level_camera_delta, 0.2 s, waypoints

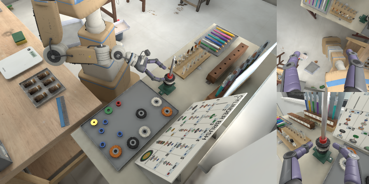R 124 684 564, 90 41 -16, -17 0 -99, 55, tips 0 -36 146, 0 35 147. L 197 325 1037, 0 100 0, -37 0 -93, 126, tips 0 75 146, 0 -74 147. Base. Camera 804, 0 83 55, 100 -1 0

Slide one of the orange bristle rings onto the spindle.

R470500490500500501504t500499500i500502500 L499500500500500500500 B500500500
